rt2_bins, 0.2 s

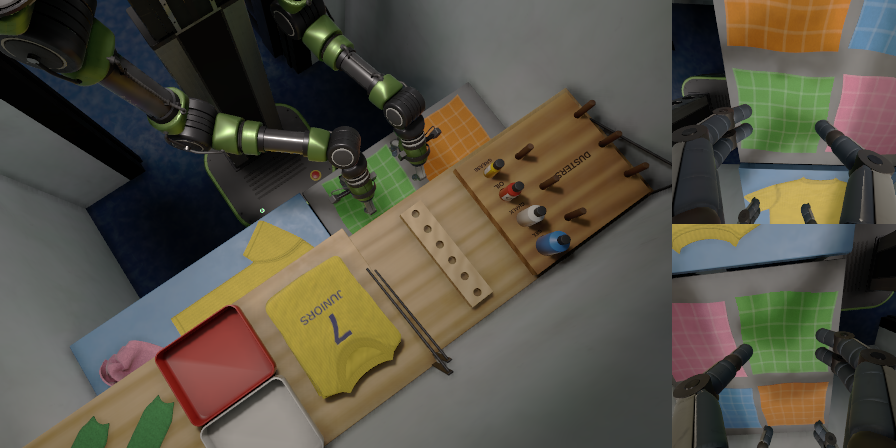R 444 111 172, 0 0 -100, -100 0 0, 69, tips 0 -44 145, 12 42 146, -12 42 146. L 444 277 172, 0 0 -100, 100 -5 0, 69, tips 0 44 146, 12 -43 146, -12 -43 146. Base. Camera 664 -109 1376, -16 10 -98, 57 82 0

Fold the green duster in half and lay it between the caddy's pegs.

0 127 128 116 128 128 128 116 128 128 128 128 128 128 128 128 128 127 128 116 128 128 128 114 128 128 128 128 128 128 128 128 128 128 128 128
